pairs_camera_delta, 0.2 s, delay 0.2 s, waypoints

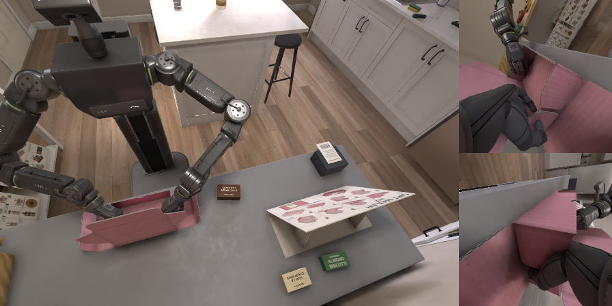R -437 297 788, 3 99 16, 97 -7 23, 0, tips 14 36 101, 18 48 104, 3 49 104, -11 48 102, -23 49 92. L -220 244 814, 3 79 61, 96 -20 21, 9, tips 14 -23 91, 15 -53 92, 5 -38 57, -9 -35 50, -18 -33 45. Base. Camera 1689, 7 -55 -84

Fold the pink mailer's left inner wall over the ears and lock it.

R: position x=-2 y=+4 z=+4 rotation rx=-2.0 ry=+0.4 rz=-0.6 thumb thumb_x=+1 thumb_y=+10 thumb_z=-4 index index_x=+0 index_y=-6 index_z=-2 middle middle_x=+0 middle_y=-1 middle_z=+0 ring ring_x=+0 ring_y=-1 ring_z=+0 little little_x=+0 little_y=+1 little_z=+0 | L: position x=+3 y=-16 z=-25 rotation rx=+0.4 ry=+0.1 rz=+0.2 grip=+2 thumb thumb_x=+0 thumb_y=+0 thumb_z=-1 index index_x=-1 index_y=-3 index_z=+0 middle middle_x=+0 middle_y=+0 middle_z=+4 ring ring_x=+0 ring_y=+1 ring_z=+4 little little_x=+0 little_y=+0 little_z=+4 | base forward=+0 left=+0 turn_left=+0.0
